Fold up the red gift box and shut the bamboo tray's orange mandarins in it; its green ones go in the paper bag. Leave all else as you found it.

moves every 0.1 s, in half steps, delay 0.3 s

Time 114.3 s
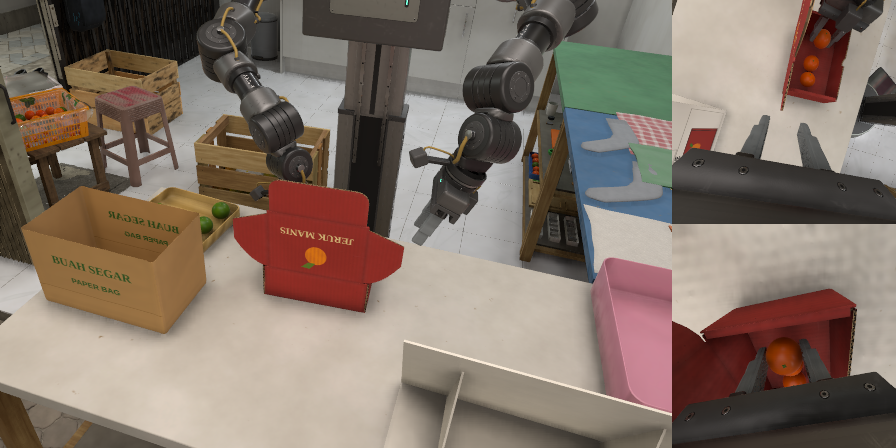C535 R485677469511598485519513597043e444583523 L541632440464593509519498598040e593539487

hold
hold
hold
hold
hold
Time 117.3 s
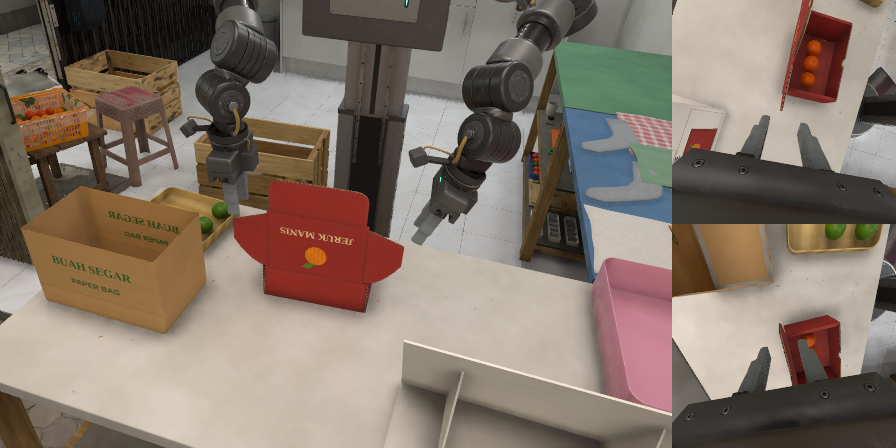C535 R457632455506600505519494598039e449545512 L540632440464593509519498598040e593539487

hold
hold
hold
hold
R500500502
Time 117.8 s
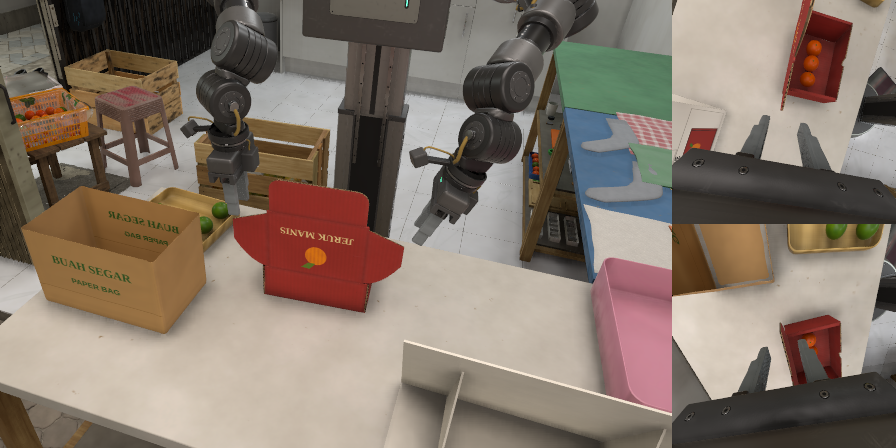C535 R457632455506600505519494598039e449545512 L540632440464593509519498598040e593539487

hold
R498500502
hold
hold
R500504502 L490520499504500500500
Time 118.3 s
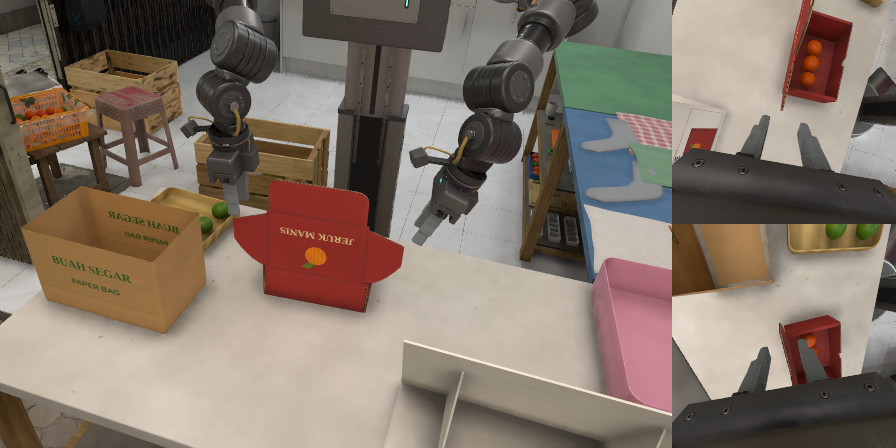C535 R457632455506600505519494598039e449545512 L541632440464593509519498598040e593539487

R498510504 L480542498506500499497
R498520504 L474552502506500499500
R498530502500500500492 L478548502
R502540502 L481544506500500500495
R506544503498500500483 L487538507500500500485
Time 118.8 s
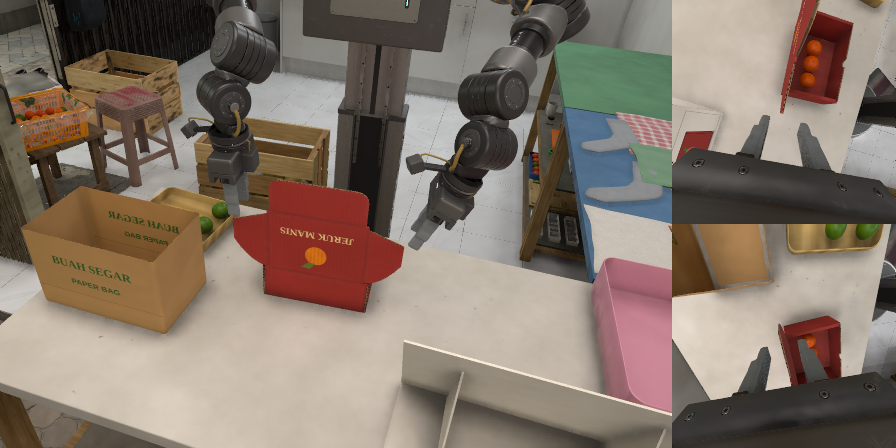C535 R457634456506600505519494598039e448546513 L538637440464593512519495598037e586546487

R506538501 L490528505
R502528500 L492520503
R500516500 L494510499498500500500
L498504502
hold
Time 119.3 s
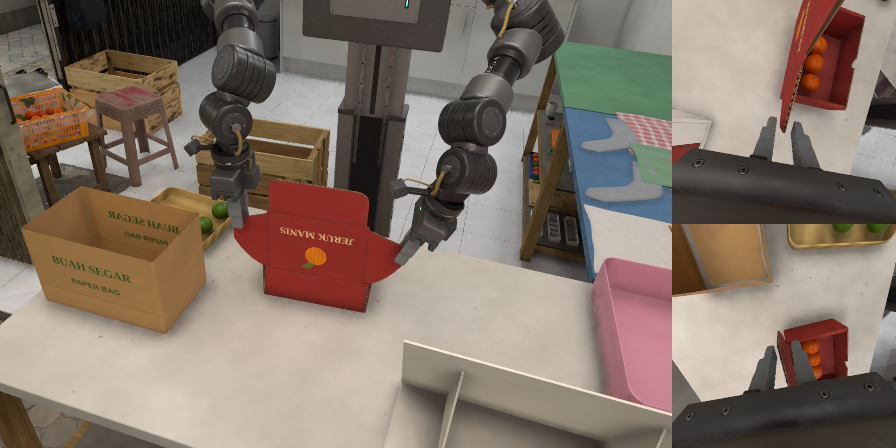C535 R457644456506600504519495598022e450553513 L534647441464593513519494598022e582553487

R502498500500500500478 L502498500500500500478
R500498500
hold
hold
hold
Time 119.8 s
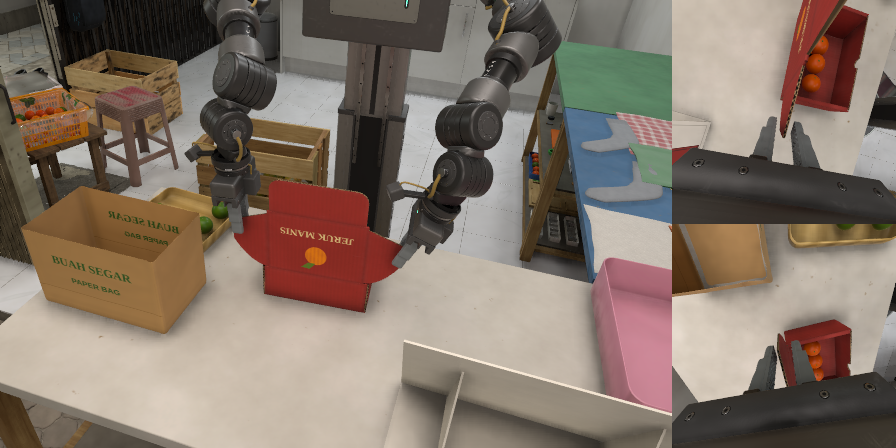C535 R458645456507600504519495598019e451554513 L534648441464593512519495598013e582553487

hold
R501500506500510502500 L501500508500490500500
R501500510500520502500 L501500512500480500500
R505500514500530502500 L502500518500472500500
R505500516500534502500 L500500520500468500500
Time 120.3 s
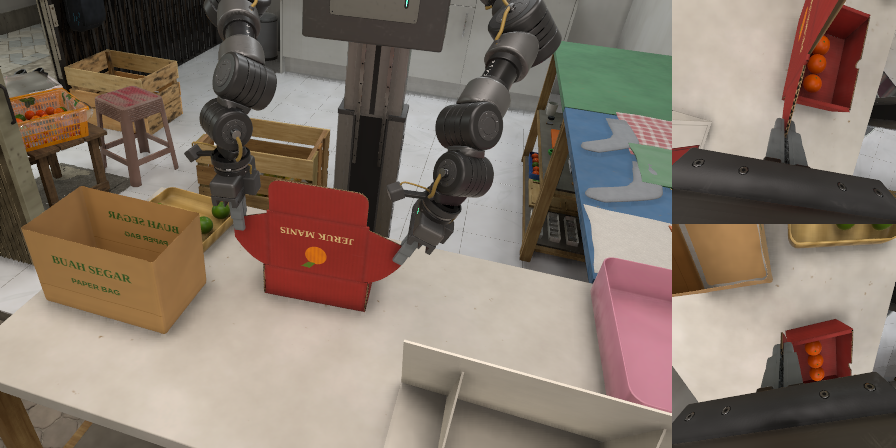C535 R457645456506600504520495598002e450554513 L534648441464593512519495598003e583552487

R507500517500536500500 L500500522500464500500
R509500517500538500500 L498500522500464500500
R509500515500538500500 L496500522500464500500
R511500515500538500500 L494500522500464500500
R511500515500536500500 L494500522500464500500
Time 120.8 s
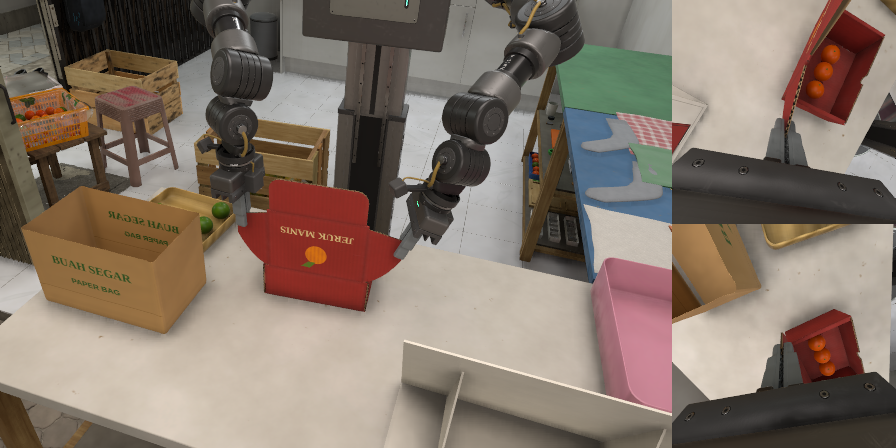C535 R459645460505600501546497589002e440553514 L534648446464593500491497599003e596551488

R513500513500536500500 L492500521500464500500
R513500513500536500500 L490500521500464500500
R513500513500538500500e490502505 L490500519500464500500
R513500511500538500500e492496505 L488500519500464500500
R515500509500536500500e498498502 L486500517500464500500
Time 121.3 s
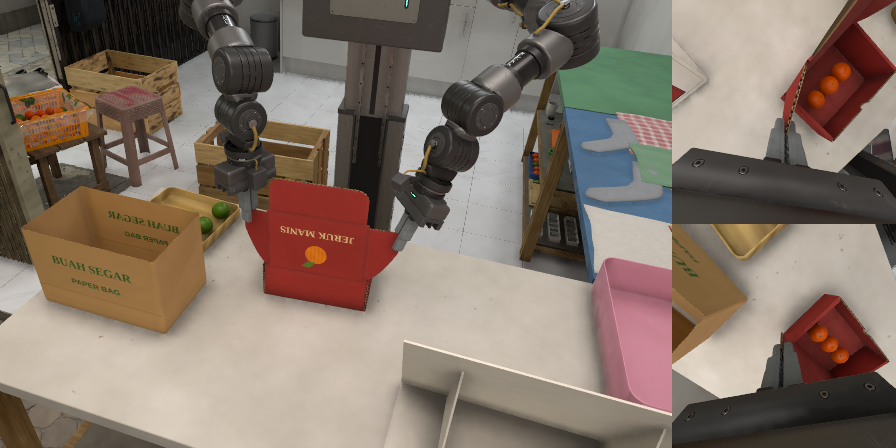C535 R461645463504600499573498569002e435555516 L533648451467593487459498591003e602553488

R515500509498536500500e494504501 L486502519498464500500
R515500509498536500500e496500500 L484500517498464500500
R515500507500536500500e504494498 L485500515500464500500
R516500505500538500500 L483500515500464500500
R518500506500536500500 L483500515500464500500
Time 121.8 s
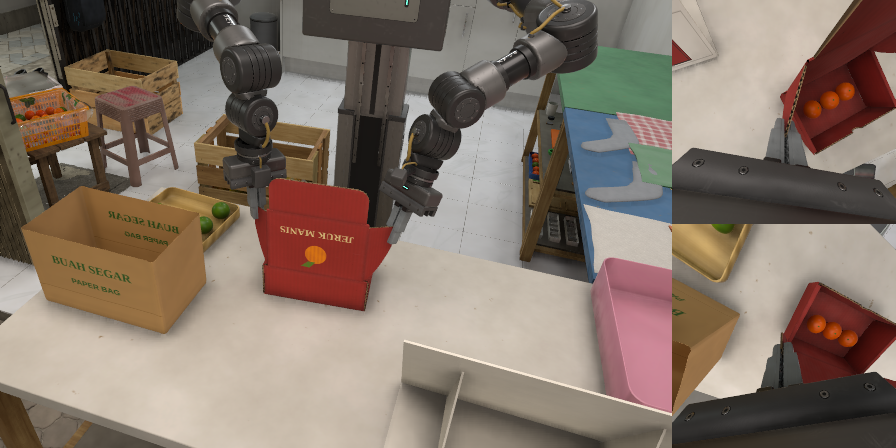C535 R465645466502600497591499541002e433554516 L530648455473593475431499572003e600555489

R518500506498536500500 L483500513498464500500
R516500503498536500500 L481500510498464500500
R516500501498536500500 L481502510500464500500
R518500500500536500500 L481500508500464500500
R516502499498534500500 L483502509498468502500
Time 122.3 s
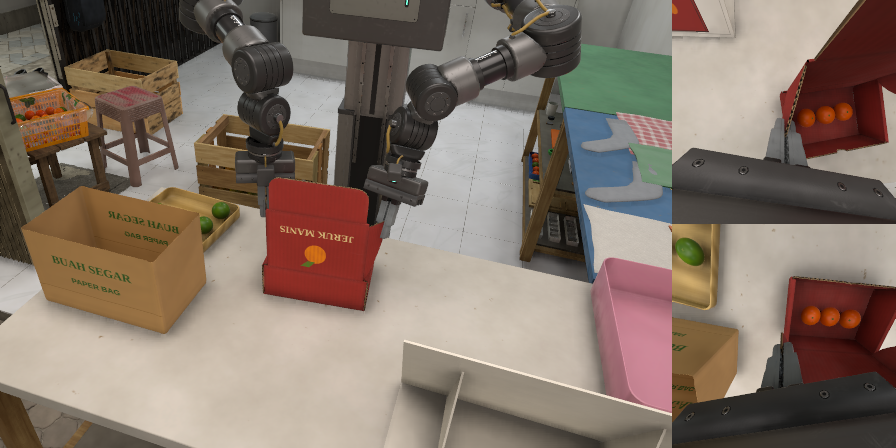C535 R469645467500600495600500509002e435556516 L526648459483593467411500546003e592557488

R511506507490524501500 L489506511490478503500
R507510515480510502500 L497512514482490504500
R504514520473502506500 L501518516473498506500
R504518524469500505500 L502522518469500507500
R506522525465500507500 L504526518465500507500e501536508
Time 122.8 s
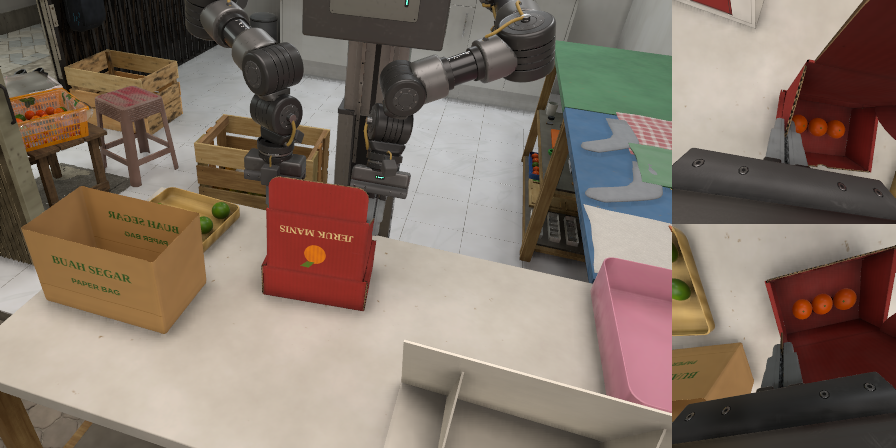C535 R473646468498599490598500482002e434559517 L522649461491591459402500521003e584561489

R506524523465500507500 L504528518465500507500e497536508
R504524518465500507500 L503528516465500507500
R504524518465500507500 L503530516465500507500
R505524516467500505500e488550523 L503528514467500507500
R503522514473500506500e488556525 L503526510471500506500
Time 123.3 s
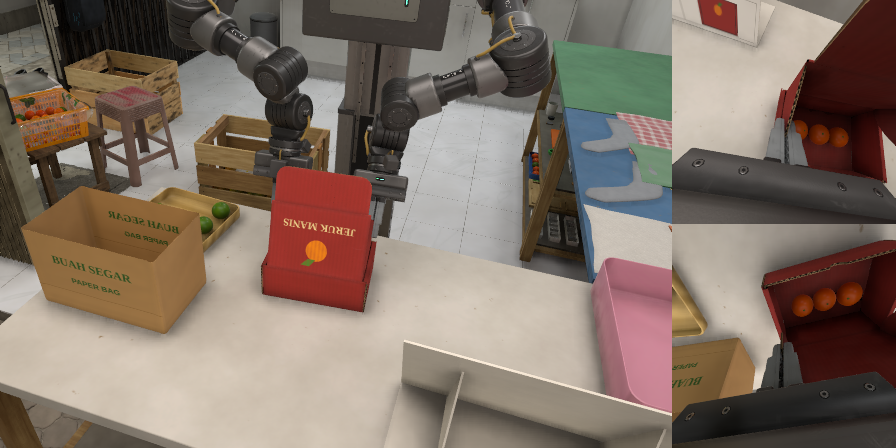C535 R474651474492592461598500481002e425567522 L522654465487574434402500520003e584570491

R501514510482500504500e490542519 L501518506482502504500
R500506504
hold
L502502500
hold
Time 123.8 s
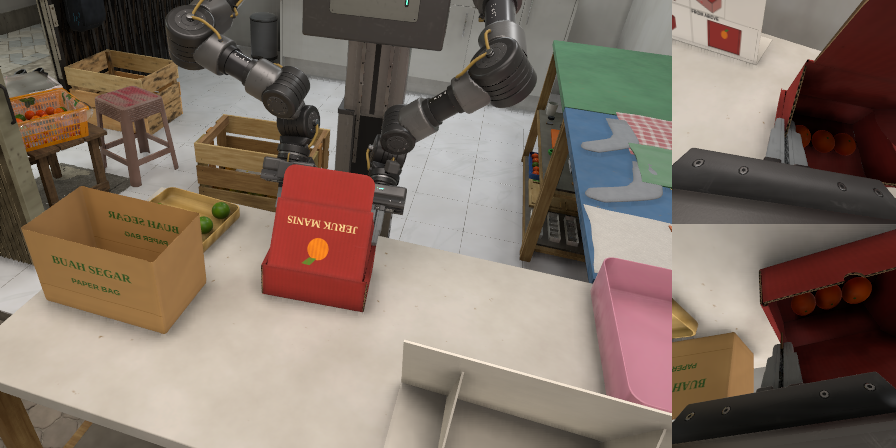C535 R474656477488579440598501481002e423577526 L523660468483555418402500521003e577573492

hold
R500500500502500498520
hold
R500500500500500500500
hold
